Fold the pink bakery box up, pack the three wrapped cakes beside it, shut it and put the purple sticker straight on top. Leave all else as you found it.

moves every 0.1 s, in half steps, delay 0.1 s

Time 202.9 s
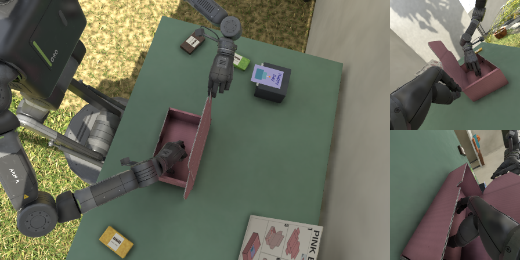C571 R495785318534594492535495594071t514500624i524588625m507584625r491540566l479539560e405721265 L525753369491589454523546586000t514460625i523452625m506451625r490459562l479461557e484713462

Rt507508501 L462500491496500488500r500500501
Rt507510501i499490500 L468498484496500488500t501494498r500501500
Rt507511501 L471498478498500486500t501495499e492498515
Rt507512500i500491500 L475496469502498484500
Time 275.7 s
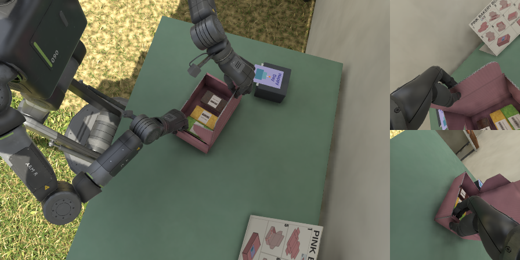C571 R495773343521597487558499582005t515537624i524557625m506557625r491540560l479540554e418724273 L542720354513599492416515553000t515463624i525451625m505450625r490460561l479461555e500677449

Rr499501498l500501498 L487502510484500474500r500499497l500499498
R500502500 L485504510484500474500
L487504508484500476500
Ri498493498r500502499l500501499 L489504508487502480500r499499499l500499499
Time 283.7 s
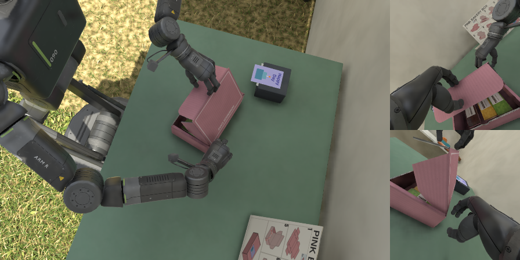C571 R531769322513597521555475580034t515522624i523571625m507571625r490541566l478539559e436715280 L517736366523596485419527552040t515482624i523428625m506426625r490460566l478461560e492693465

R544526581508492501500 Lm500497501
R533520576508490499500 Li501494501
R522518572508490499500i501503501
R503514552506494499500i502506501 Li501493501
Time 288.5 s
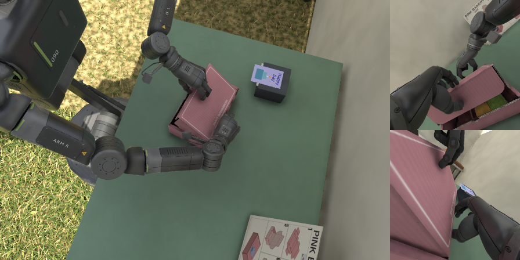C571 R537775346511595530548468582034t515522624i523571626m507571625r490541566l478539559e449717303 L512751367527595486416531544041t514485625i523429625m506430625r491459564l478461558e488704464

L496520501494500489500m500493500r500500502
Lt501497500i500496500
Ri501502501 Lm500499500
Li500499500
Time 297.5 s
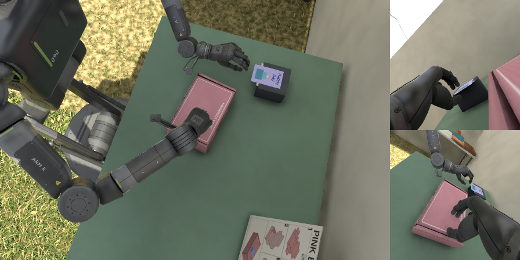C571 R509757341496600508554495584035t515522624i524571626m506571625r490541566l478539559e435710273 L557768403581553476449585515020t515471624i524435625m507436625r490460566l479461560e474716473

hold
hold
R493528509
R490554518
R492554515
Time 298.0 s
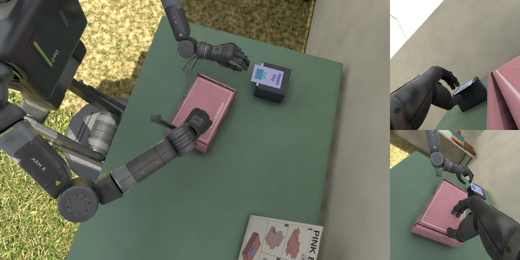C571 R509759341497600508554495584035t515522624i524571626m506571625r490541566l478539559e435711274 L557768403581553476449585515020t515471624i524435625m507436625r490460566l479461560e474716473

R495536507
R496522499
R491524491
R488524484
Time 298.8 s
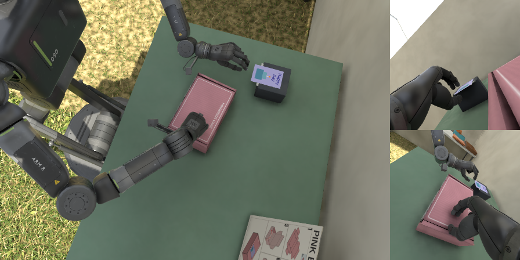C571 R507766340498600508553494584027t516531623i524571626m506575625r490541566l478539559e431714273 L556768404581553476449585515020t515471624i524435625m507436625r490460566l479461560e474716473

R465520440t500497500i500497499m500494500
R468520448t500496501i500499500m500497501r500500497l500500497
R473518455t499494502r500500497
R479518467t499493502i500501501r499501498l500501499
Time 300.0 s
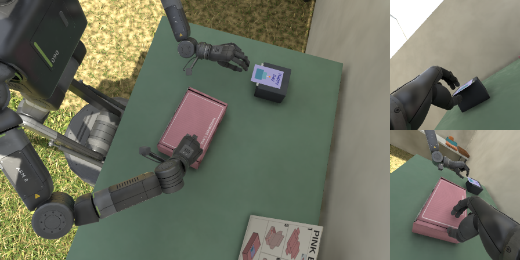C571 R502762321495597522559485580032t515523624i524570625m507570625r490541564l479540558e420712264 L557768403581553476449585515020t515471624i524435625m507436625r490460566l479461560e474716473

R516472459529512504500r500500501
R509482477519508503500
R501494494506502501500
hold
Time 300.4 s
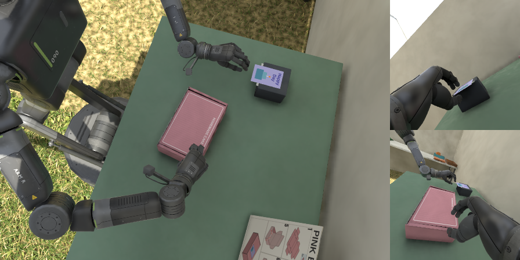C571 R505756314494591542565472570034t515522624i524571625m507571625r490540566l478539560e419713264 L557768403581553476449585515020t515471624i524435625m507436625r490460566l479461560e474716473

R498498500
R498498500t500503500i500498500m500498500 L502498500
R501498506500498500500t500505500i500496500m500496500 L520506495500498498500
R504500512498496500500 L539512488500496498500
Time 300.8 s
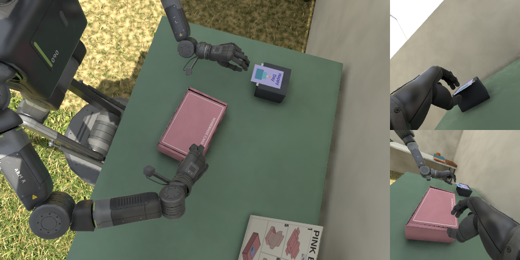C571 R505756314494591542565472571033t515523624i524570625m507571625r490540566l478539560e419713264 L557768403581553476449585515020t515471624i524435625m506436625r490460566l479461560e474716473

R503500510498496500500t500504500i500496500m500496500 L547512487e520508457
Rt500504500i500496500m500496500 L545506488
Rt500504500i500496500 L535500491
Rt500504500i500496500m500496500 L523498493
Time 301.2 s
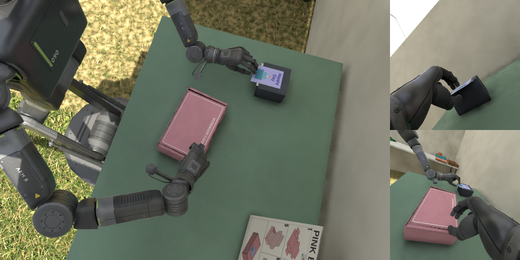C571 R506757315493591541564473572022t515528624i524565625m507565625r490540566l478539560e421713265 L566771401582552477449585514020t515471624i524435625m507436625r490460566l479461560e478718465

Rt500504500i500496500m500496500 L512496498
Rt500504500i500496500m500496500
Rt500504500i500496500m500496500 L500498500
Rt500504500i500496500m500496500
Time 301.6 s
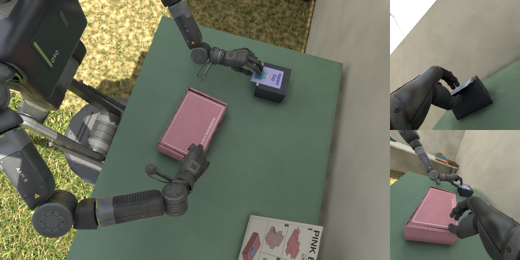C571 R506757315493591541564472572012t515533624i524560625m507561625r490540566l478539560e420713265 L570771400582553477449585514020t515471624i524435625m507436625r490460566l479461560e479719462

Rt500504500i500496500m500496500
Rt500504500i500495500m500496500 Lt500494500i500504500m500504500
Rt500504500i500495500m500496500
Rt500504500i500495500m500496500 Lt500494500i500504500m500505500
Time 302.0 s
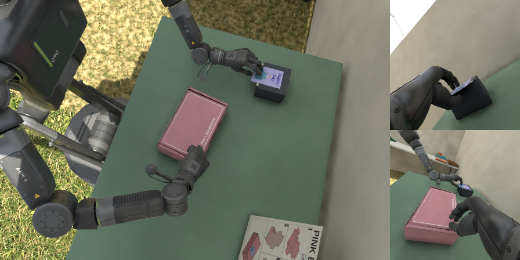C571 R506757315493591541564472572003t515538624i524555625m507556625r490540566l478539560e420713265 L570771400582553477449585514019t515470625i524436625m507436625r490460566l479461560e479719462

Rt500502500i500499500m499500500 Lt500495500i500504500m500505500
Rt500505498i499497499m499498499r500500499l501500499 Lt500495500i500504500m500505500
Rt500509497i499495498m500496498r500500497l501500497 Lt500495500i500504500m500505500
Lt500495500i500504500m500505500
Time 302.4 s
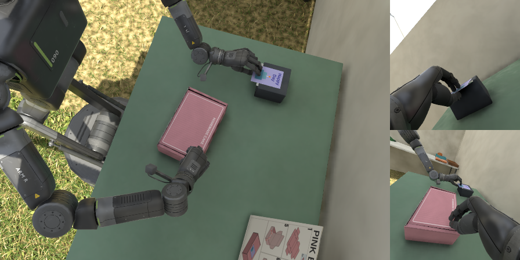C571 R506757315493591541564472572000t515542624i524552625m506553625r490540566l479539560e420713265 L570771400582553477449585514005t515463625i524442625m507443625r490460566l479461560e479719462

Rt500503499i500498499m500499500r500500497l500500497 L498498500t500495499i500505500m500500499
Rr500500497l500500498 Li500501500m499503499
Rl500501498 Lt501492497i499502498m499505497r500500498l500500499
Rr500501498 Lt501491497i498504498m499506498r500500497l501500497
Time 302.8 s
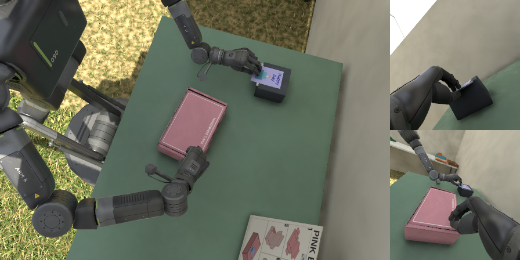C571 R506757315493591541564472572000t515543624i524551625m506552625r490540562l479540556e421713265 L570770400582552477450585514002t515460625i524444626m507443626r490460566l479461560e479719462

hold
Lt501494498m500507497r500500497l501500497
Lr500500497
L498498500i500505498r500500497l500500498
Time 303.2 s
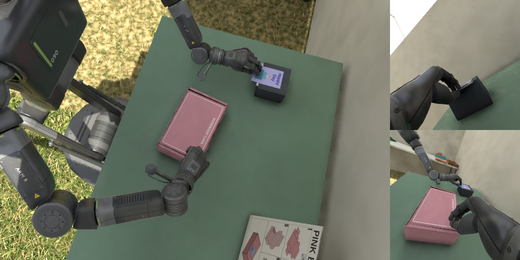C571 R506757315493591541564472572000t515543624i524551625m506552625r490541560l479541555e421713265 L570770400582552477450585514000t515458624i523444625m506443626r490460563l479461557e479719462

L500492500500500502500r500500497l500500498
L502482498l500500498
L506468497m499505498r500499497l500499498
L512452496i499503499l500499498
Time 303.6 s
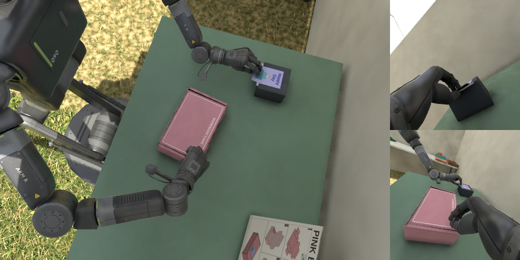C571 R506757315493591541564472572000t515543624i524551625m506552625r490541560l479541555e421713265 L570769400582553477449585514000t515458624i524445625m507445625r491460560l479461554e479718463

L519438493
L529428492r499499499l500499499e519466509
R498498500502500500500 L535422489r499499499l500499499
L535424491503500506500
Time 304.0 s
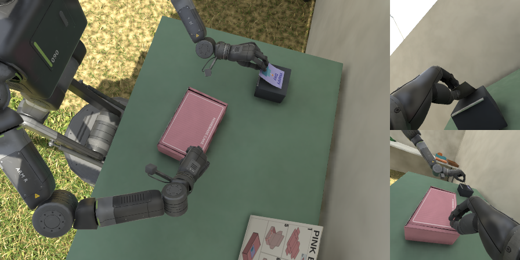C571 R506757315493591541564472572000t515543624i524551625m506552625r490541560l479541555e420713265 L575757398582553477449585514000t515457624i523445625m506446625r490459557l479459552e482713466

R498498500 L527432492504500516500
L501444482505502522500r500499499l500499499
L455468454505504520500e512470510
L422486432506506515500e508482501
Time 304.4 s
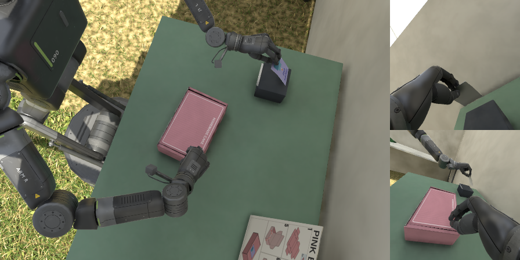C571 R506757315493591542564472572000t515543624i524551625m506552625r490541560l479541555e420713265 L580743395576561478441579517000t515457624i523445625m506446625r490458556l478458551e485704469

L410492422506506515500e509492491
L412490423504506516500e510498482
L410494424504508516500e512502474
L413490425506508515500e514502470
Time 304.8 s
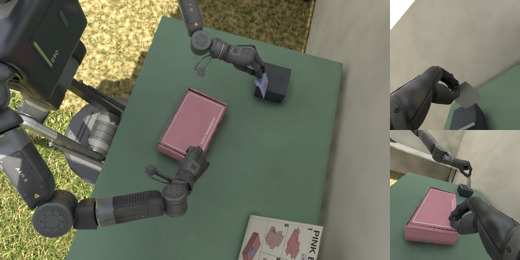C571 R506757315493591542564472572000t515543624i524551625m506552625r490541560l479541555e420713265 L562742380567571478433571522000t515457624i523445625m506446625r490458556l478458551e487702468

L412492423506508515500e516504459
L415492425506506515500e518506453
L413490425506506515500e517508445
L412490423506508515500e516510439
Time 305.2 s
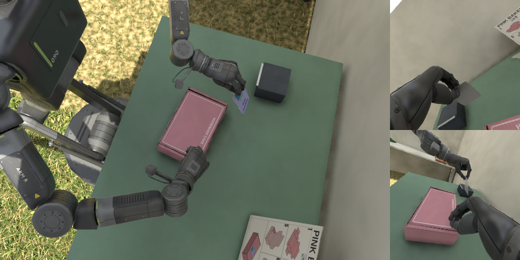C571 R506757315493591542563472572000t515543624i524551625m506552625r490541560l479541555e420713265 L543741364558579478427562529000t515457624i523445625m506446625r490458556l478458551e490703460

L415492425506508513500e513510432
L413494425506506515500e509512424
L413490425506506515500e507510418
L429492439506506511500e504508431
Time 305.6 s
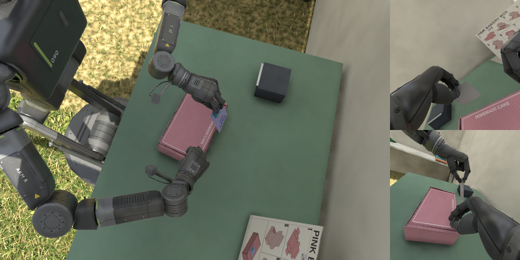C571 R506756315493591542564472572000t515543624i524551625m506552625r490541560l479541555e420713265 L524739347547585479422552535000t515457624i523445625m506446625r490458556l478458551e493705445

L464494471
L489498495500500502500
hold
L501498504
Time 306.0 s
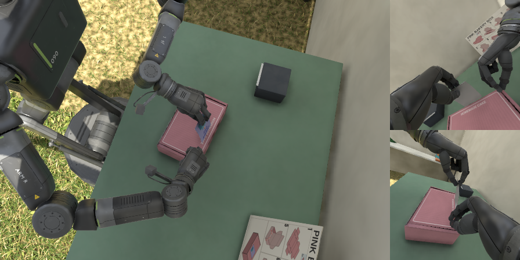C571 R506757315493591542564472572000t515543624i524551625m506552625r490541560l479541555e420713265 L514739339542588480421547539000t515457624i523445625m506446625r490458556l478458551e493706436

hold
hold
R498496502 L501498504
hold
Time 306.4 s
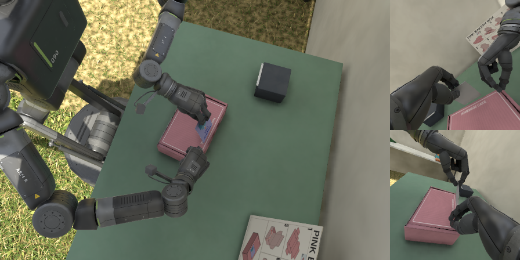C571 R506757315493591542563472572000t515543624i524551625m506552625r490541560l479541555e420713265 L514739339542588480420547539000t515457624i523445625m506446625r490458556l478458551e493706436

Lt500495499i499504499r500499500
hold
hold
R501500508 L493508505500504500500
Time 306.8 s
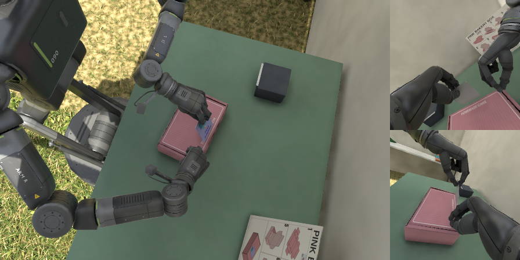C571 R506756315493591542564472572000t515543624i524551625m506552625r490541560l479541555e420713265 L515739339542588480420547539000t514458624i523446625m506446625r490457556l478458551e493706436

R504504514 L487518508498508500500
R506504517 L489522508
R506504515 L495522505
R504504516 L500518502
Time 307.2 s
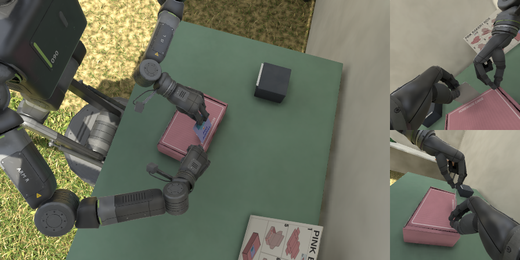C571 R507757317493591542564472572000t515543624i524551625m506552625r490541560l479541555e422714266 L513742340541588478422547541000t514458624i523446625m506446625r490457556l478458551e492708439

R504504516e506498503 L498516502
R504504516 L489514508
R506502513 L480514513
R506502515 L474518514t500493497e495510505
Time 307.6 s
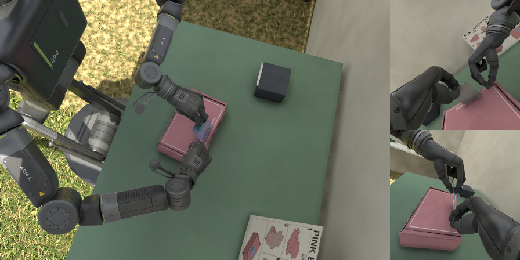C571 R508759320493591542564472572000t515543624i524551625m506552625r490541560l479541555e423714268 L512746340541588478422547541000t514458624i523446625m506446625r490457556l478458551e491710439

R506504517 L470522516e493510505
R504504516500502500500 L470526516
R504504514 L470530516
R504506516 L472534514
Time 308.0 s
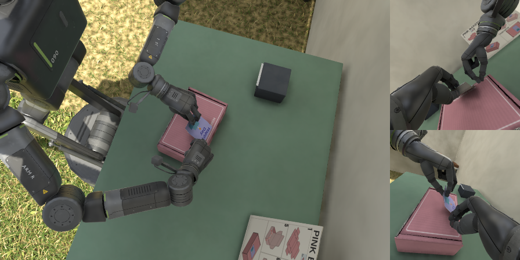C571 R510760323493591542564472572000t515543624i524551625m506552625r490541560l479541555e425715269 L507751343541588478422547541000t514458624i523446625m506446625r490457556l478458551e489713441

R505506522 L475536512
R509508547 L481538511
R510512571 L487534508e492512501
R506516570i499498500 L491520507
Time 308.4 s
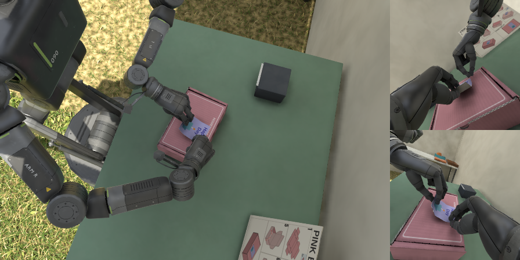C571 R511762328493591542564472571000t515543624i524551625m506552625r490541560l479541555e427716272 L502759346541588478422547541000t514458624i523446625m506446625r490457556l478458551e486718442

R503518548
R500518526 L498498502
R498516514
R497512505t501504499i499497499m500499500
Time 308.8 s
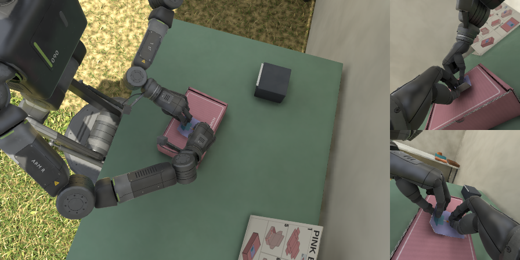C571 R513765339493591542564472571000t515543624i524551626m506551624r490541560l479541555e430719277 L501762346541588478422547541000t514458624i523446625m506446625r490457556l478458551e485719442

R496512503498500500500t501507498i499496498m500498500r500501499l500500499
Rr500501498l500501498
Rr500501497
Rl500501498 Lt501495499m500503499
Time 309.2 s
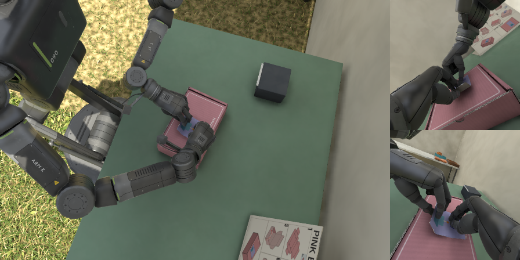C571 R513766340494591542564471571000t515543624i524551625m506550623r490542559l478541554e430719277 L501762346541588478422547541000t514458624i523446625m506446625r490457556l478458551e485719442

Lt500498500i500501500m500501500
Rr499501498l500500498 Lt500501500i500499500m500499500
Li500498500m500498500
Lt500502500i500498500m500498500
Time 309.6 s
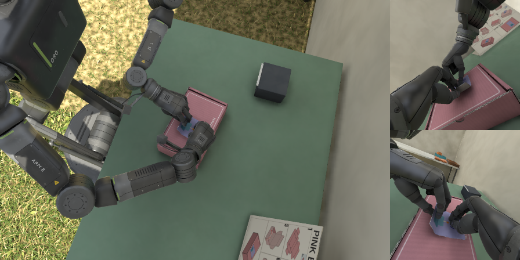C571 R513766340494591542564471571000t515543624i524551625m506550623r490542557l478542552e430719277 L501762346541588478422547541000t514458624i523445625m506445625r490457556l478458551e485719442

Lt500503500i500497500m500497500
Lt500508500i500494500m500494500r500501501l500501501
Lt501515500i500489500m500489500r500500503l501503503
Lt501522499i500484500m500485500r500501504l501502505
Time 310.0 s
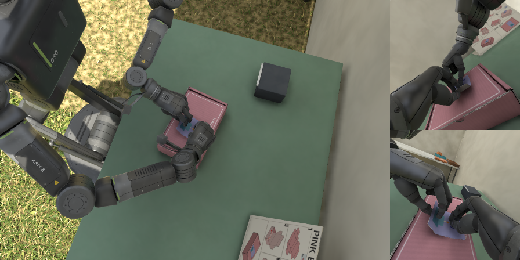C571 R513766340494591542564471571000t515543624i524551625m506550623r490543556l478542551e430719277 L500762346541588478422547541005t514462624i523442625m506442625r490457556l478458551e485719442

Lt501525498i501485500m500486500r500503504l500501503
Lt501522498i501491500r500502505l500499504
Lt500518498r500501505l500501504
Lt500513499r500500504l501501504
